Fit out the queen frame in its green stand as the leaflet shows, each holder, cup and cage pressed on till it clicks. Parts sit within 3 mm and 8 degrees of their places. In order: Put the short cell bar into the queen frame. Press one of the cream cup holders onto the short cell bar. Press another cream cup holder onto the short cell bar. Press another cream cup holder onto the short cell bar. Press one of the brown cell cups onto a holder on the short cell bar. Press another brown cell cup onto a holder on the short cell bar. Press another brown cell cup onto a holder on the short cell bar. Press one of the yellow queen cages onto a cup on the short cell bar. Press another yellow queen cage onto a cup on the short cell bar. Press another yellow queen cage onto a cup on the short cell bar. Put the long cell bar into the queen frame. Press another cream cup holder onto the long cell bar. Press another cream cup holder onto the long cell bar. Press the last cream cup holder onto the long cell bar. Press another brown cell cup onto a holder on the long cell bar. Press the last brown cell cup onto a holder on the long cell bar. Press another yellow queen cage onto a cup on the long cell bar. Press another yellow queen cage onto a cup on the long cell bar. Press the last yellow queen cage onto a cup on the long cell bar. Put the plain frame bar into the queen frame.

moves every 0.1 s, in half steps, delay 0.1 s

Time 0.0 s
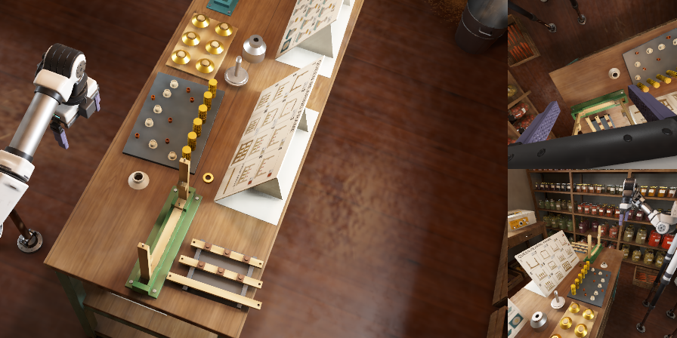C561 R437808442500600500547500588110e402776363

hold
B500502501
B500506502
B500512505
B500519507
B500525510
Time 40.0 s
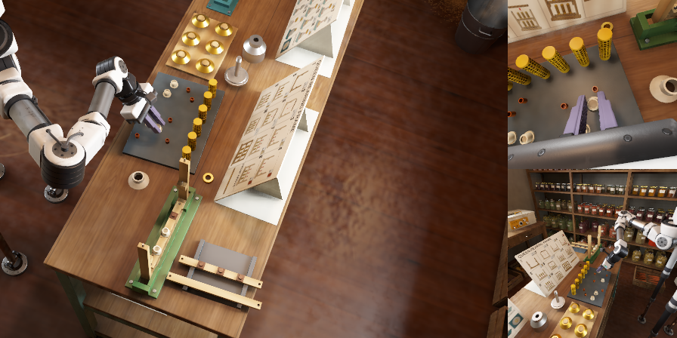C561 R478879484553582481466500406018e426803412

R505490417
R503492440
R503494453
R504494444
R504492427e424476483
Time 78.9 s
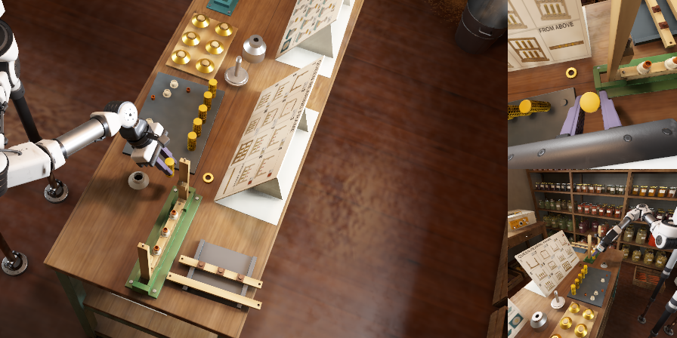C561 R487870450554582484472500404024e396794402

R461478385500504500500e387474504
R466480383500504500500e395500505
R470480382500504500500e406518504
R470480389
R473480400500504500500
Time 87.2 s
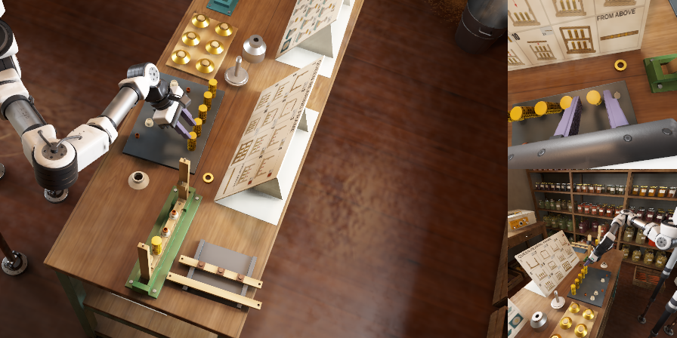C561 R500871484555582485474500404036e429803414

R512514496
R522532493
R516548495
R504554499
R500546500
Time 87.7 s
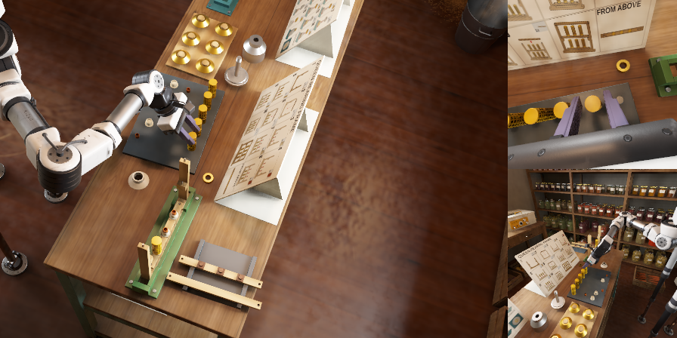C561 R503880483555582485474500404036e431808414

R500534500
R500518500
hold
hold
R500500500500500500480
hold
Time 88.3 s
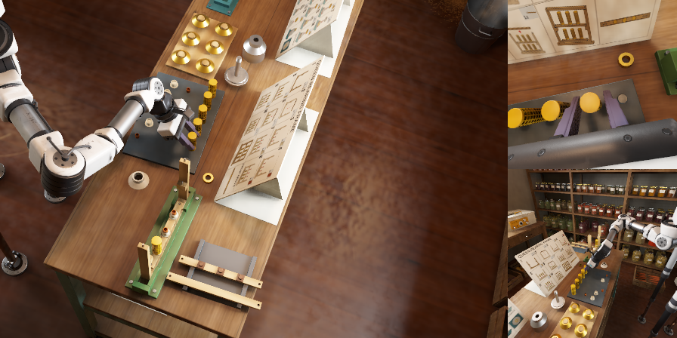C561 R503885483555582485473500404036e431812415

hold
hold
hold
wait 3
R500476500
R499454497
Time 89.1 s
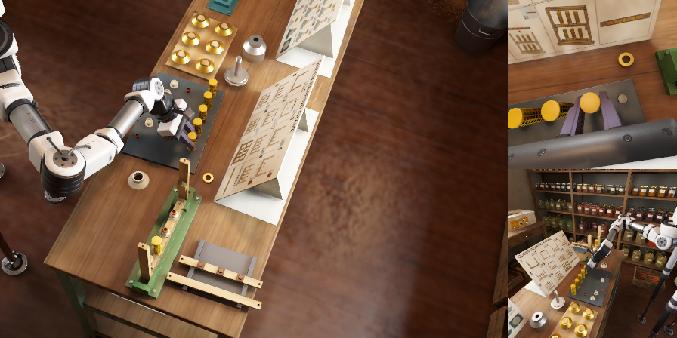C561 R503885483555582485473500404024e431812415

R496448488e482462492
R493456478e473464487
R489472471
R486484461500502500500
R477488437
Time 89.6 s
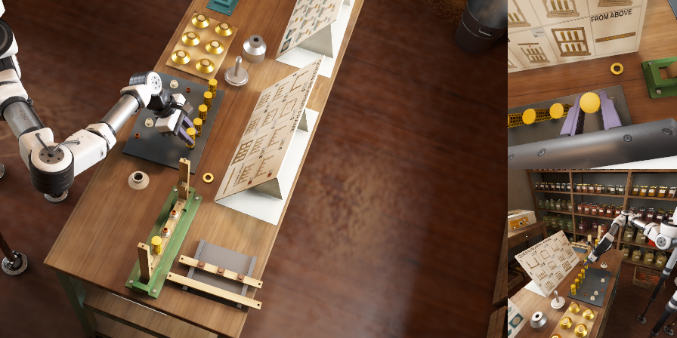C561 R501874478555582485473500404024e423803410

R468484413500502500500
R464480401500504500500
R463482403e396472471
R469486422499504502500e414476479
R477488437e434486488
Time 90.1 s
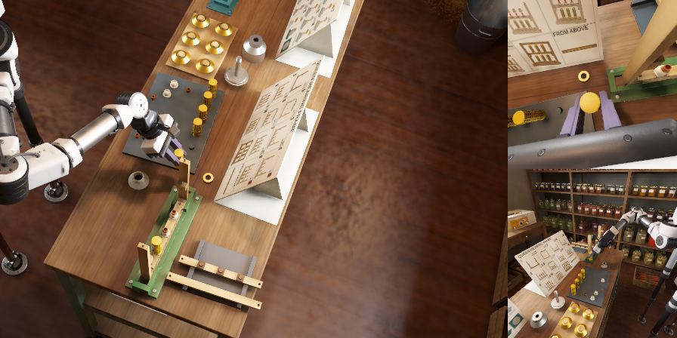C561 R493869455555582483471500404024e398798402

R483490452500502500500e448492493
R484490452500502500500e449492493
R476488435500504500500e436486497
R468484413
R463482405500502500500
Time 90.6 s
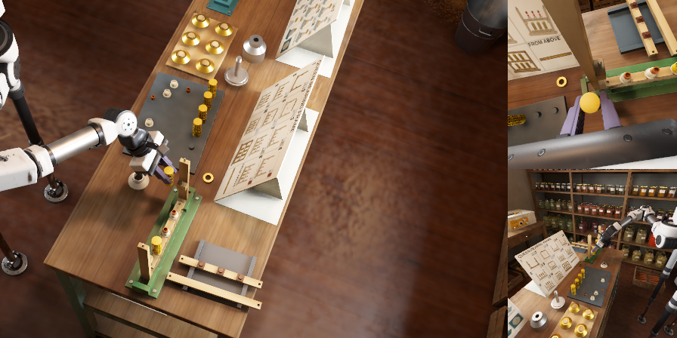C561 R487866439554582482468500405024e381795400

R464482407500502500500
R471484425500504500500
R479488442
R489494456
R501498460
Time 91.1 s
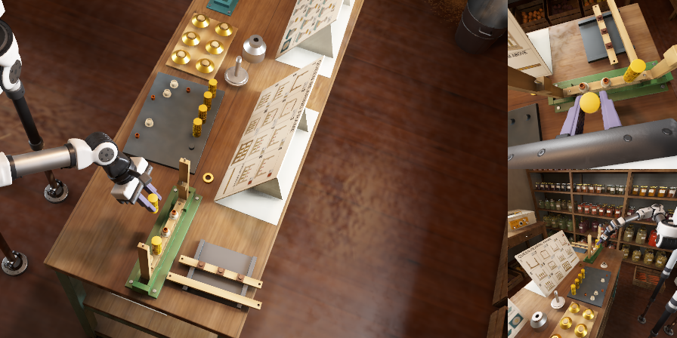C561 R480862420553582481466500406024e366794402

R525504462e514500496
R546510465
R546514476
R532512486
R516506495
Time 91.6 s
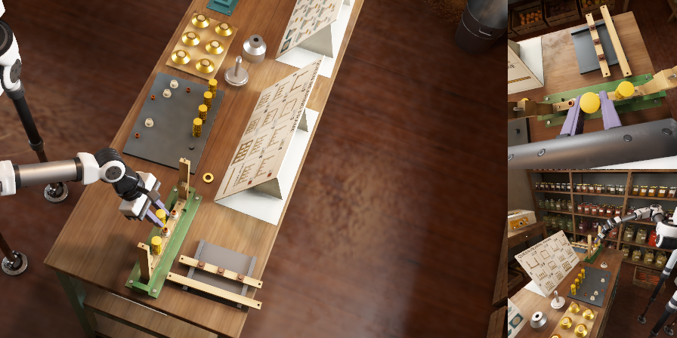C561 R487864411553583481466500406024e371795401

R505502497
hold
R500500500
hold
hold
R500508500
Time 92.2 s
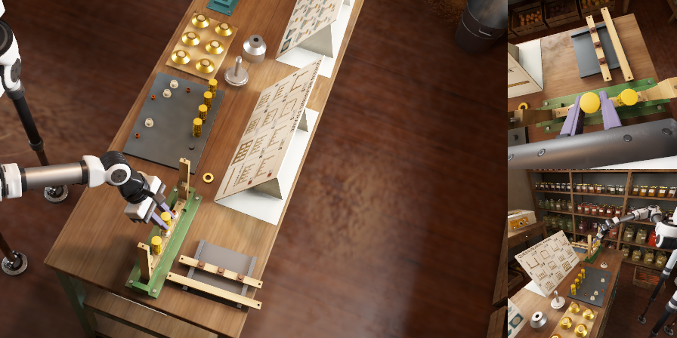C561 R489865410553582481466500406024e373796400

R498516499501500498500
R498518499
R498516499
R500520500
R500524500
